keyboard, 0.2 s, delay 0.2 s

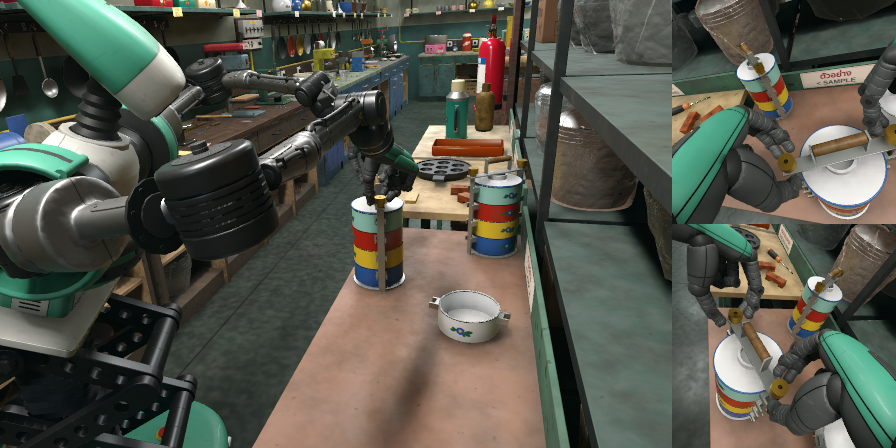R 65 296 844, -19 95 24, 78 0 62, 26, tips 14 26 124, 24 67 126, 7 67 125, -10 40 64, -22 39 59. L 60 298 973, 5 95 -30, -98 -1 -18, 27, tips 15 -26 124, 24 -67 125, 6 -68 125, -10 -41 64, -22 -40 58. Base. Camera 507, -2 38 92, 100 6 0

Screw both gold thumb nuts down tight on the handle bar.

R> q2 L> d1 q19 ring 0 1 1
